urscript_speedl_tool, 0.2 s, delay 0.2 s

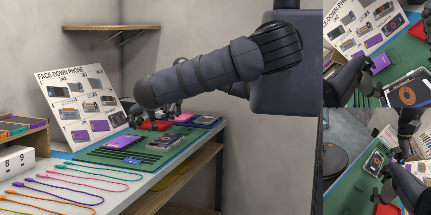R 52 372 1581, 0 100 0, -40 0 -92, 19, tips 16 23 107, 17 71 108, 6 43 74, -10 40 66, -22 39 60. L -67 384 1442, 0 100 0, 91 0 -41, 28, tips 16 -17 107, 16 -76 108, 7 -44 74, -10 -40 66, -21 -39 60. Base. Camera 1291, 0 20 98, 100 0 0

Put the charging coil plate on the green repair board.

speedl(in_tool([0.000, 0.000, 0.000, 0.00, 0.00, 0.00]), a=5) # right
rq_move(204) # right
set_thumb([0.000, 0.000, 0.000]) # right
set_index([0.000, 0.000, 0.000]) # right
set_middle([0.000, 0.000, 0.000]) # right
set_ring([0.000, 0.000, 0.000]) # right
set_little([0.000, 0.000, 0.000]) # right
speedl(in_tool([0.057, 0.094, 0.002, 0.00, 0.00, 0.00]), a=5) # left
rq_move(183) # left
set_thumb([0.002, 0.009, -0.004]) # left
set_index([0.002, -0.009, -0.006]) # left
set_middle([0.000, 0.000, 0.012]) # left
set_ring([0.000, 0.000, 0.011]) # left
set_little([0.002, 0.002, 0.006]) # left
set_base([0.000, 0.000, 0.00])
